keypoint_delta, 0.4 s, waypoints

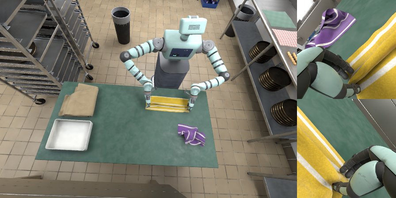R 72 1132 484, 0 100 -6, 2 -6 -100, 19, tips 13 25 104, 18 57 106, 4 57 105. L 448 1131 462, 0 100 -5, 5 5 100, 21, tips 13 -23 105, 19 -57 107, 4 -56 106. Base. Camera 1147, 6 90 43, 100 -7 0

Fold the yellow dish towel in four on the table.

R501501495499501537500497463t500475498i500512499m500512500 L499500496502502531499498468t500519499i499488498m500488500 B500500500
